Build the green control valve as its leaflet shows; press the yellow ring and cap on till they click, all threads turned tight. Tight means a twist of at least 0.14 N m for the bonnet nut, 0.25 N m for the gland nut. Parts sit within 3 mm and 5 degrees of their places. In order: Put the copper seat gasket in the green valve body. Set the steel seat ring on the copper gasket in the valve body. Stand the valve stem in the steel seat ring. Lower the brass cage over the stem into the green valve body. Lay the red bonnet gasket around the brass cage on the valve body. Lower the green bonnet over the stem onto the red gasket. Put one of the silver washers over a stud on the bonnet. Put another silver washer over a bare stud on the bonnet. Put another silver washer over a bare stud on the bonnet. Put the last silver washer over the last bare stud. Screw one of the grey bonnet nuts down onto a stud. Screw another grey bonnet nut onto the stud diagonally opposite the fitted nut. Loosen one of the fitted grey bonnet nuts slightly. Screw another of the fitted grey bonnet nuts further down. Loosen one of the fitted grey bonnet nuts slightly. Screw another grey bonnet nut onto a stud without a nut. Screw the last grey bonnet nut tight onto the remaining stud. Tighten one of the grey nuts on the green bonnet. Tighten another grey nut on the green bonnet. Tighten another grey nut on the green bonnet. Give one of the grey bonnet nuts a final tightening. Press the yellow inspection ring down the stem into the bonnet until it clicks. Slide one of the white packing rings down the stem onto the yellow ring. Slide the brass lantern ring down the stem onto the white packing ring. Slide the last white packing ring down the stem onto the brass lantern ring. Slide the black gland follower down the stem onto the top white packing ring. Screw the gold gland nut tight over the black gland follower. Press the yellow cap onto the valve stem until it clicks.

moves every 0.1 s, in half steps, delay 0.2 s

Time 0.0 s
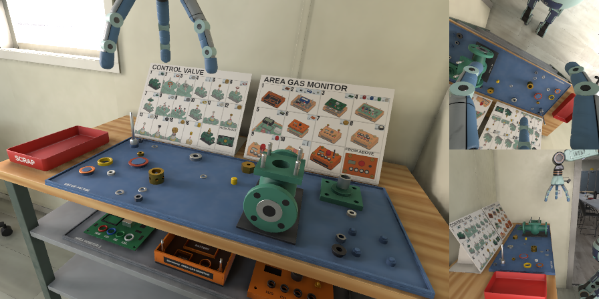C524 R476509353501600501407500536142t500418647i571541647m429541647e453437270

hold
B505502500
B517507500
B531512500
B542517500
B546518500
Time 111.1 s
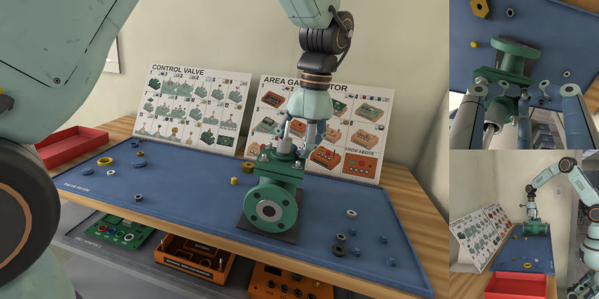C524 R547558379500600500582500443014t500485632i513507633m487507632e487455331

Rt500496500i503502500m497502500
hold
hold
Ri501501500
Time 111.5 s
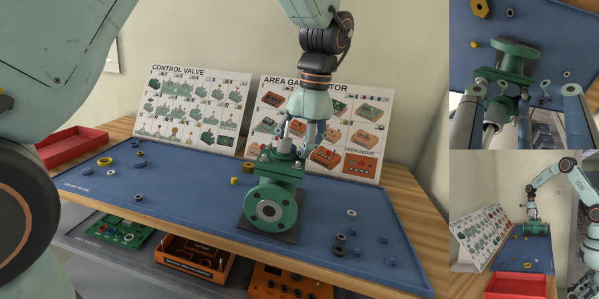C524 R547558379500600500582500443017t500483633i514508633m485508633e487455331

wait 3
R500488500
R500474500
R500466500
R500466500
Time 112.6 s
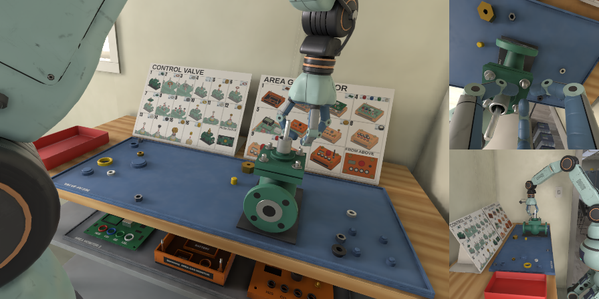C524 R547550379500600500582500443021t500481633i516509633m484509633e485453329

Rt500497502i502501502m498502502
Rt500484511i514508511m486508511
Rt500464516i534519516m466520516
Rt500447511i546527511m454527511
Rt500456502i540523502m460523502
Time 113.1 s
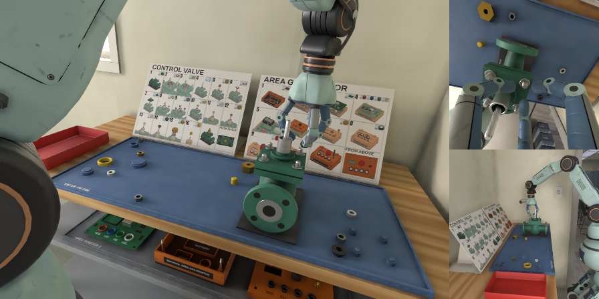C524 R547550379500600500582500443041t500471641i524514640m476514640e485453329

Rt500473497
Rt500490498
hold
hold
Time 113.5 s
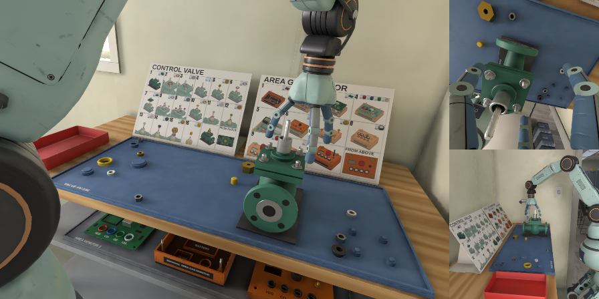C524 R547550379500600500582500443142t500419647i569540647m431540647e485453329

R500488500t500513500i490494500m511494500
R500474500
R500464500t500511500i491495500m510494500
R501456502t500506499i491495499m509495499
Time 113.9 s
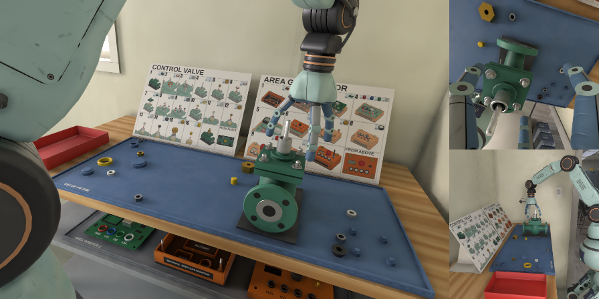C524 R547548379500600500582500443132t500426647i564537647m436537647e485453328

R500446500t500505500i491495500m510494500
R502440499t500505500i490494500m510494500
R503436497500498500500t500506500i490494500m511494500
R503436497t500508500i490494500m510494500
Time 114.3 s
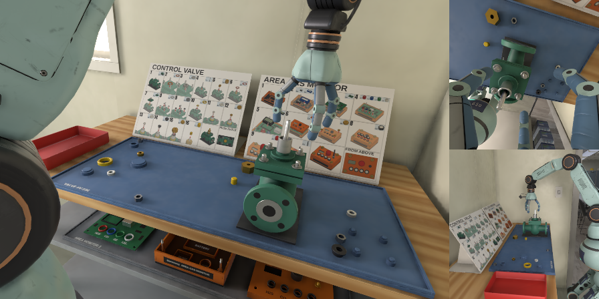C524 R547538379500600500582500443108t500435647i553531647m448530647e483451326

R505438491500494500500t500508500i490494500m510494500
R510442487500490500500t500508500i490494500m510494500
R516446477500482500500t500508500i490494500m510494500
R523458468500476500500t500509500i489494500m510494500
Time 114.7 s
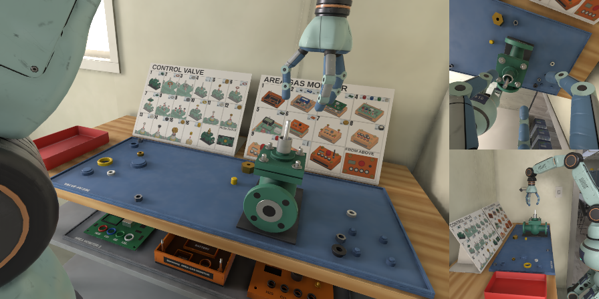C524 R548524378500600501584500446083t500445647i541524647m460523647e481449324

R527480457500470500500t500511500i489494500m510494500
R531500451498464501500t500512500i489494500m511494500
R533518452498464501500t500512500i489494500m511494500
R531530456500466500500t500513500i491494500m506497500
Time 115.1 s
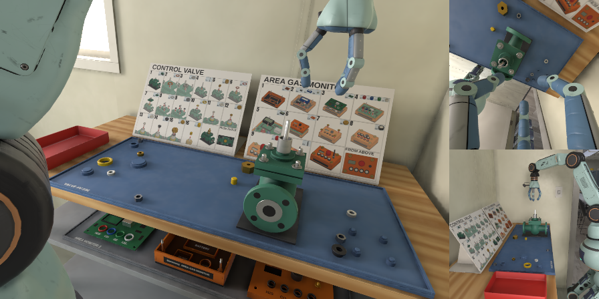C524 R553517370500600501593500464056t500457647i528516647m472516647e481448321

R527538457500468500500t500513500i495497500m505497500
R526542460500470500500t500513500i497498500m503498500
R524548465499474498500t500503499i494497498m506497498
R519552470499478498500t500505500i499499500m501499500
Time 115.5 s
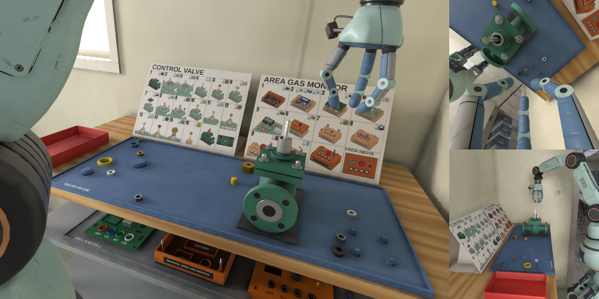C524 R560524360500600500599501490031t500473647i519511647m481511647e484448319

R516556473500482500500t500504499i496498499m504498499
R513556479500484500500t500503500i501501501m499501501
R512558482500486500500t500501500i501501500
R509560485499490498500
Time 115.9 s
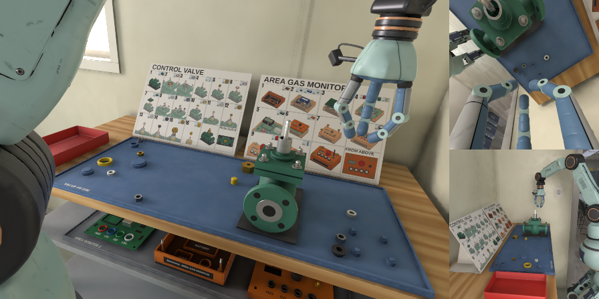C524 R564535353500600500600500506021t500480646i515509646m485509646e488450318

R506562489499492498500
R505562491500494500500
R504564494500496500500
R502564499
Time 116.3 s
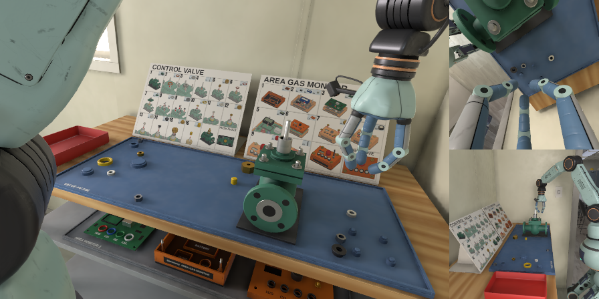C524 R566549350500600500599500514023t500480647i517510646m483510647e491452319

R500564500
R500562500
R499562498
R500558500
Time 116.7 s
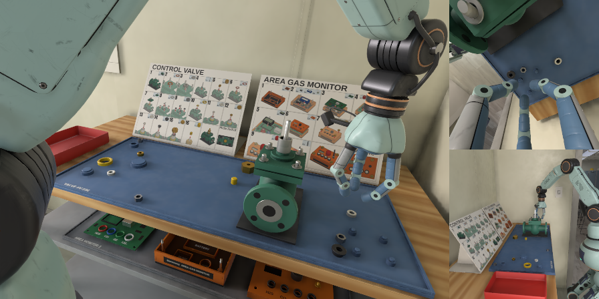C524 R566563350500600500599500515023t500480647i517510646m483510647e497456321

R500552500
R500544500
R500534500
R500526500
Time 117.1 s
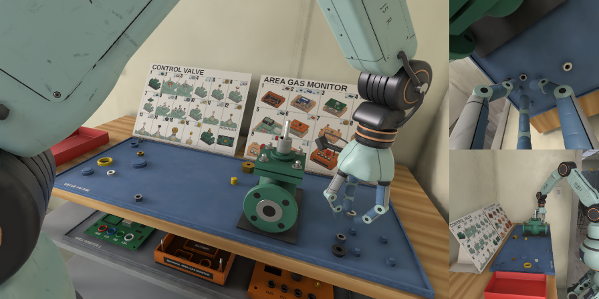C524 R566575350500600500599500515023t500480647i517510646m483510647e502460324

R500512500
hold
hold
R500514496500494500500
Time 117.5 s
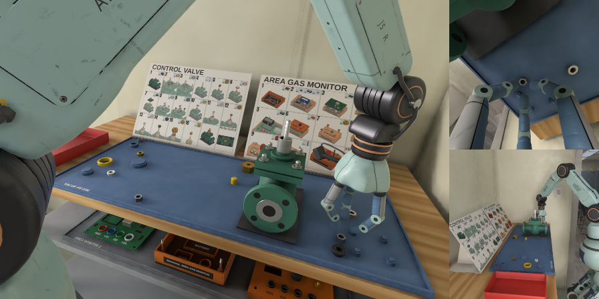C524 R566580350500600500599500515023t500480647i517510646m483510647e504463325

R499528494500490500500
R500532496
R501526497500498500500
R500522500500498500500
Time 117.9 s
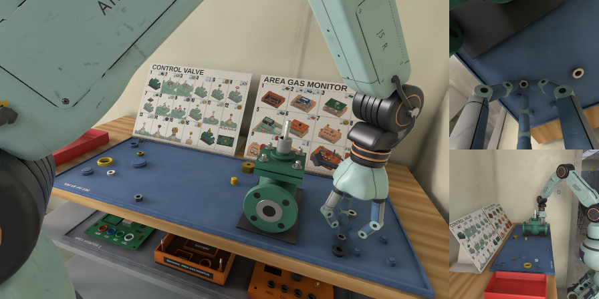C524 R566584349500600500598500519023t500480647i517510646m483510647e505464325

R500518500
R500510500
hold
hold
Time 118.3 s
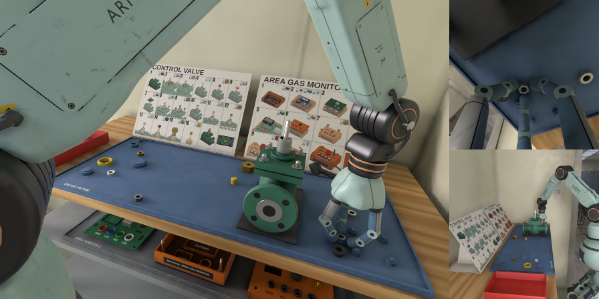C524 R566588349500600500598500520023t500480647i517510646m483510647e507466326

Rt500505500i496498500m504497500
hold
Rt500505500i496498500m505497500
Rt500505500i496497500m505497500
Rt500501500i499499500m502499499
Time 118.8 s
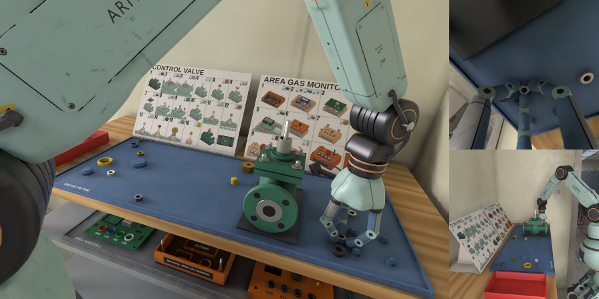C524 R566588349500600500598500520016t500484647i514508647m486508647e507466326

Rt500505497i493496496m508495495
Rt500510494i487493492m514492491
Rt500513493i484491490m517490490
Rm515491491
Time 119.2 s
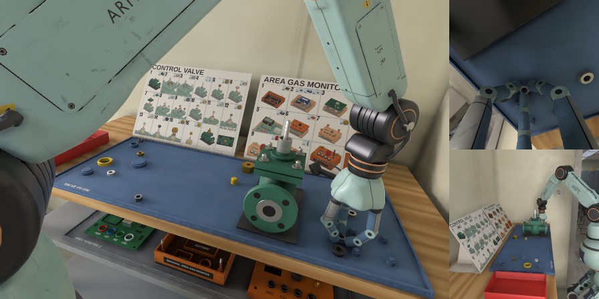C524 R566588349500600500598500520013t500486647i513507646m488507647e507466326

hold
hold
R500490500
R500476500
R500460500
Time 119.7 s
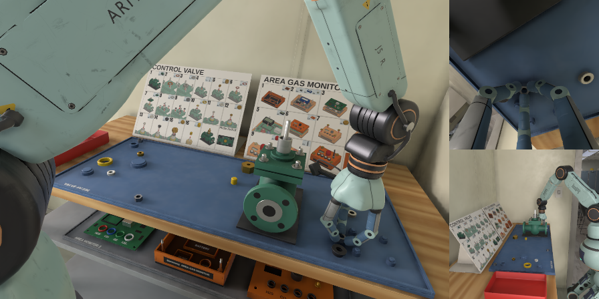C524 R566588349500600500598500520012t500486646i512507646m488507646e507466326

R498448501500502500500
R497428503500508500500
R493412510500510500500
R488404518500512500500
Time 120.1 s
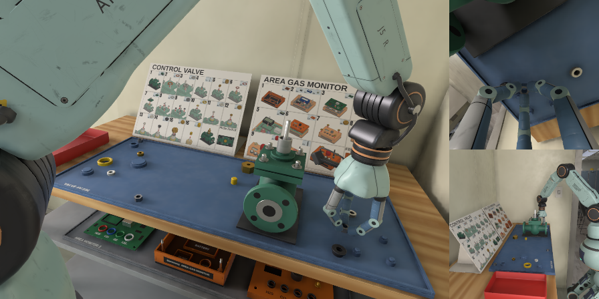C524 R566580349500600500598500520012t500486646i512507646m488507646e504462325

R484404527500514500500
R477406537501516502500
R472414545499518503500
R468422551498518501500
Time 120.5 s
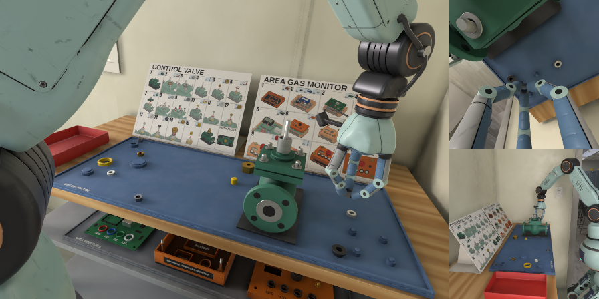C524 R564560353501600500599499510012t500486646i512507646m488507646e494455322

R464428558500518500500
R459436564501520502500
R457452570501522502500
R459494566500522500500
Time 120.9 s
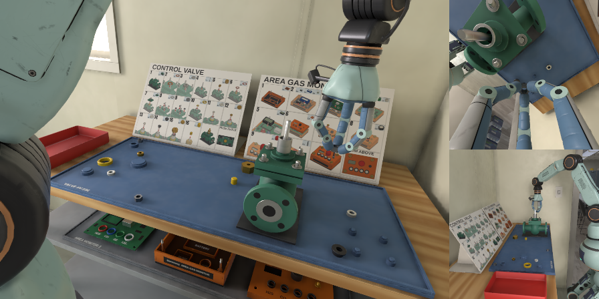C524 R557542364501600500600499497012t500486646i512507646m488507646e486450322

R467536554500518500500
R479554531501512502500
R491550510501508502500
R498530501
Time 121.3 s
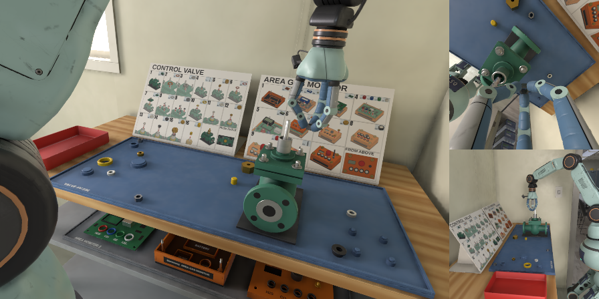C524 R549538376501600500598499482012t500486646i512507646m488507646e483451326

Ri484493491m514490491
hold
hold
hold
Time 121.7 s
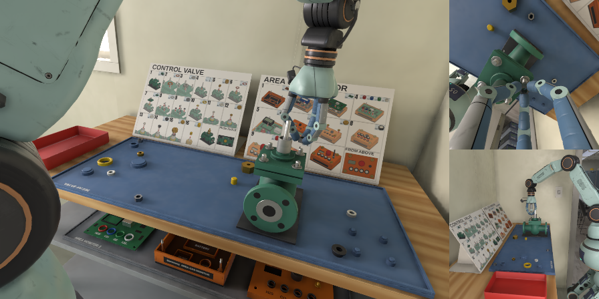C524 R547547379500600500597500477012t500486646i512507646m488507646e484452328

R500510500
R501520502
R501520502
R500516500
